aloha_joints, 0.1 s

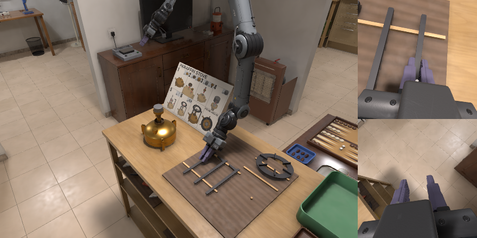R joints 17 68 -70 121 7 -54 81, 412 -302 313, 64 -6 -76, -9 -100 0, 36. L joints -10 41 -70 44 40 -12 99, 191 555 28, 61 35 -72, 50 -87 0, 11. Torso joints 787. Base. Camera 416 1341 854, -12 -80 -59, -99 16 -2
[-0.179, 0.718, -1.219, 0.774, 0.706, -0.209, 1.732, 0.12, 0.305, 1.189, -1.216, 2.113, 0.119, -0.950, 1.420, 0.38, 0.787, 0.000, 0.000, 0.000]

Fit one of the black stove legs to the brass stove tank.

[-0.183, 0.760, -1.240, 0.839, 0.715, -0.244, 1.733, 0.00, 0.306, 1.188, -1.216, 2.113, 0.119, -0.951, 1.420, 0.38, 0.787, 0.000, 0.000, 0.000]
